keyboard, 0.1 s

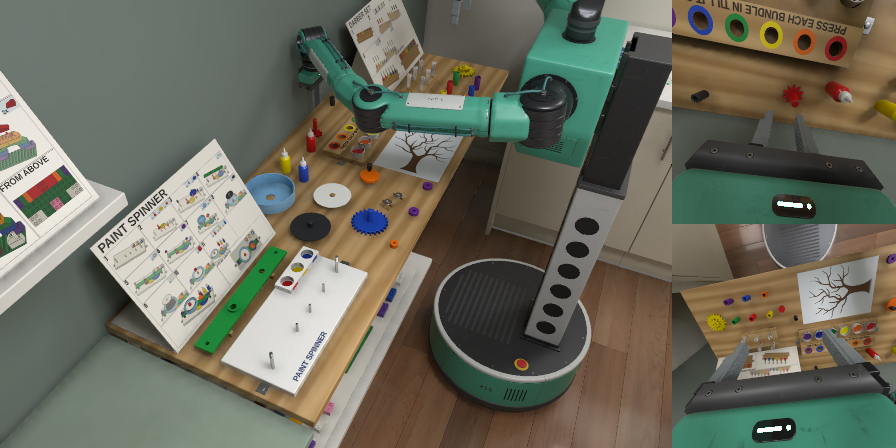R 373 692 1674, 0 100 0, -45 0 -89, 110. L -73 938 1576, 0 100 0, -45 0 -89, 31. Base. Camera 1050, 0 68 73, 100 0 0

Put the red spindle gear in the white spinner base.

L> f1
